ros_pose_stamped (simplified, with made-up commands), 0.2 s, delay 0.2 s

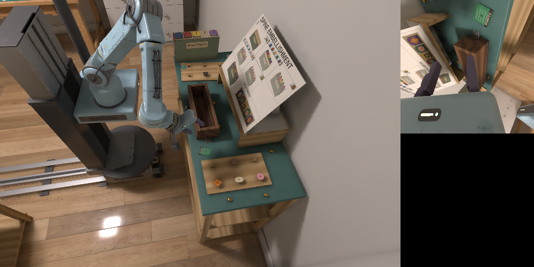R 447 -341 940, 66 9 -74, -74 -12 -67, 52. Base. Camera 413 -837 1670, 8 55 -83, 99 -9 4
pose: {position: {x: 0.4473, y: -0.3409, z: 0.9396}, orientation: {x: -0.708, y: 0.609, z: -0.236, w: 0.269}}
gripper: {position: 0.0518}
base: {forward: 0.0000, left: 0.0000, turn_left: 0.000}

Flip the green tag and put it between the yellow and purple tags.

pose: {position: {x: 0.4505, y: -0.3483, z: 0.9291}, orientation: {x: -0.805, y: 0.515, z: -0.206, w: 0.211}}
base: {forward: 0.0001, left: 0.0000, turn_left: 0.000}
